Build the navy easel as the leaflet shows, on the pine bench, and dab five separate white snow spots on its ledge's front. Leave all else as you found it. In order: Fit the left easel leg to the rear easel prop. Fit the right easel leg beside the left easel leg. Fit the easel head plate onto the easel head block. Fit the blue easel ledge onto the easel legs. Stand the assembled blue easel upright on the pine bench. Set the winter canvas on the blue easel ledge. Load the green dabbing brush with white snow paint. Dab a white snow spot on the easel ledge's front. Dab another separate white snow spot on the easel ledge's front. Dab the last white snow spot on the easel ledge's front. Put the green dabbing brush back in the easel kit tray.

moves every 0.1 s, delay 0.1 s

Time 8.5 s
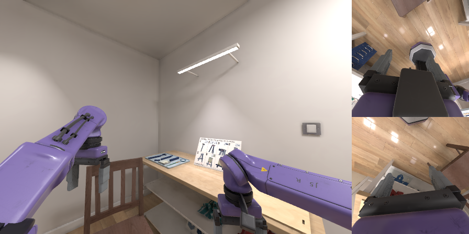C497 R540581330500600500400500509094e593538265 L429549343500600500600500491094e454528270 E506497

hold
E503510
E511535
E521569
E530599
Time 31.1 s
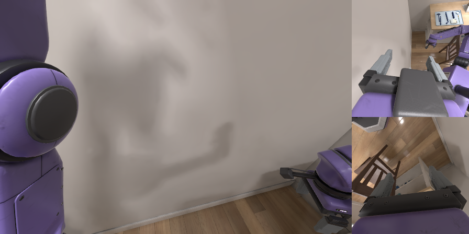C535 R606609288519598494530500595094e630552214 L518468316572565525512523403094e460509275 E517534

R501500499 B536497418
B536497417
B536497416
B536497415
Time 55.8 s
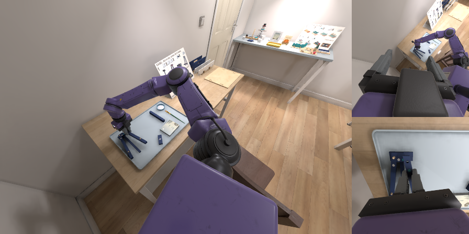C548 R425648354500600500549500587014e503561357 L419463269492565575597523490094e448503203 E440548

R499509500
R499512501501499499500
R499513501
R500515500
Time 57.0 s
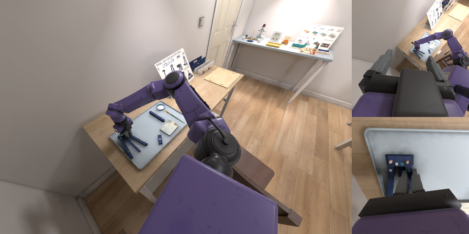C548 R424655355500600501548500588014e500564357 L419463269492565575597523490094e448504203 E440548

R501493500
R501493500
R500493500
hold
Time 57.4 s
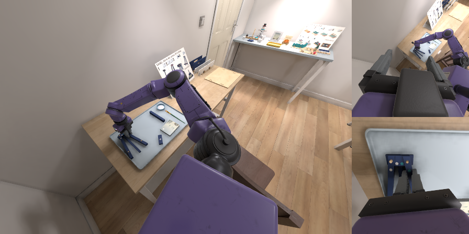C549 R425653354500600500548500588014e501563356 L419463269492565575597523490094e449504203 E440548

hold
hold
R500500500
R500499500
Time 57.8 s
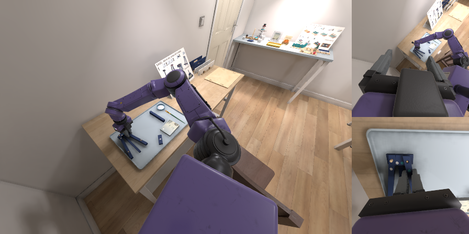C548 R425653354500600500548500588014e501563356 L419463269492565575597523490094e449504203 E440548

R500494499
R500489499
R500484500
R500483500
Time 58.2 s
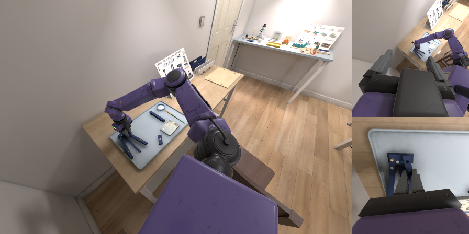C548 R425651354500600500548500588014e502562356 L419463269492565575597523490094e448503203 E440548

R500487500
hold
hold
hold
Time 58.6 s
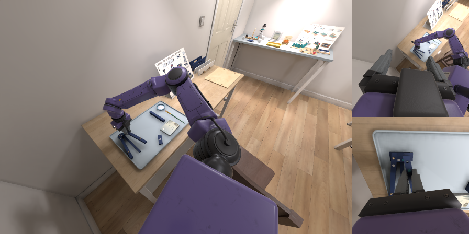C548 R425647354500600500548500588014e502560356 L419463269492565575597523490094e449503203 E440548

hold
R500505500
R500510500
R500513500
R499513501
R499514500
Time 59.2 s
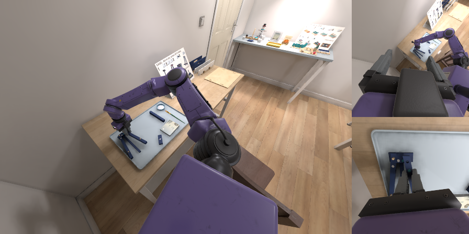C548 R425650354500600500548500588014e501562356 L419463269492565575597523490094e448503203 E440548

R500514500500500501500
R500515500
R500515500
R500515500
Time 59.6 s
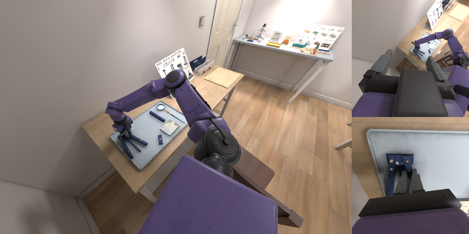C548 R425655354500600500548500588014e501564356 L419463269492565575597523490094e448503203 E440548

R501515500
R501516500
R501515500
R501509500
